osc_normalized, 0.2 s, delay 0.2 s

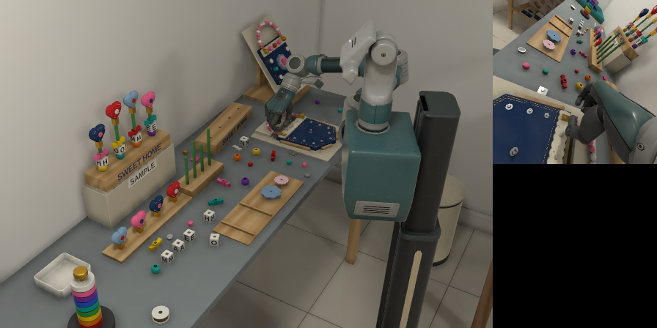R 286 -522 52, -1 0 -100, 60 80 0, 12, tips 18 28 107, 18 66 108, 7 44 74, -10 40 66, -22 39 59. Base. Camera 225 1274 1155, 8 -82 -57, -100 -10 0

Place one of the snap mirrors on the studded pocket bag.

[0.140, 0.262, -0.002, 0.010, 0.010, 0.088, 0.74, 0.000, 0.000, 0.000, 0.000, 0.000, 0.000, 0.000, 0.000, 0.000, 0.000, 0.000, 0.000, 0.000, 0.000, 0.000, 0.000, 0.000, 0.000]
